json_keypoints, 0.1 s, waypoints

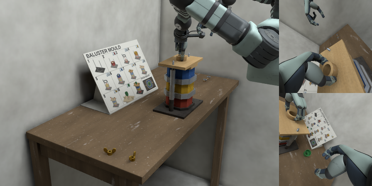R 433 -293 320, 0 0 -100, 94 34 1, 41, tips 13 12 105, 20 66 106, 5 66 105, -8 34 55. L 449 -39 251, 3 -4 -100, -47 88 -5, 40, tips 13 -12 105, 20 -64 106, 5 -65 106, -9 -36 47. Base. Camera -103 1221 598, 49 -79 -36, -85 -53 0
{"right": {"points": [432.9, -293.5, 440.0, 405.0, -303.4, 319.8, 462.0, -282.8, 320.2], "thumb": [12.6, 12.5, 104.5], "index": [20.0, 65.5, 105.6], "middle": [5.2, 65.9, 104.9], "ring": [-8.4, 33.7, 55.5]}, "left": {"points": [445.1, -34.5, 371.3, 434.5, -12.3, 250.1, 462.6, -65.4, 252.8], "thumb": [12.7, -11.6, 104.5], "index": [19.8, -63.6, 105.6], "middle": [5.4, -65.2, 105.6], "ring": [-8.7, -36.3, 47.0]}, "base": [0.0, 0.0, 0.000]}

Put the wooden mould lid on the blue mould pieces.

{"right": {"points": [433.1, -293.8, 440.2, 404.5, -303.6, 320.0, 462.1, -282.2, 320.3], "thumb": [12.5, 12.4, 104.5], "index": [20.0, 65.4, 105.6], "middle": [6.1, 65.0, 105.8], "ring": [-8.4, 33.7, 55.6]}, "left": {"points": [445.5, -35.3, 371.4, 430.5, -4.6, 250.1, 466.5, -72.8, 252.9], "thumb": [12.8, -2.5, 104.5], "index": [19.8, -74.8, 105.7], "middle": [5.4, -74.8, 105.8], "ring": [-8.7, -35.3, 49.9]}, "base": [0.0, -0.1, 0.000]}
